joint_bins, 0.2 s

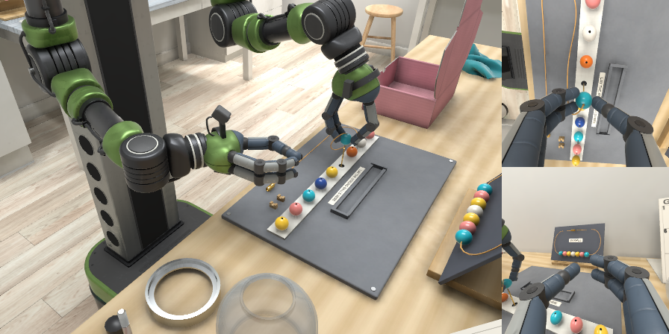R joints 13 -13 99 91 -73 -5, 550 -143 141, 94 34 0, 34 -94 0, 14, tips 0 -16 146, 12 15 147, -12 15 147. L joints -20 9 103 -13 -74 -160, 554 77 84, 0 0 -100, 100 1 0, 16, tips 0 17 145, 12 -17 147, -12 -17 147. Torso joints 648. Base. Camera 824 -615 523, -49 65 -59, 80 60 0

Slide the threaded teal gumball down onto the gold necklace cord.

99 123 130 132 156 124 29 128 128 128 128 128 128 128 128 128 124 149 118 118 114 140 4 128 128 128 128 128 128 128 128 128 128 128 128 128
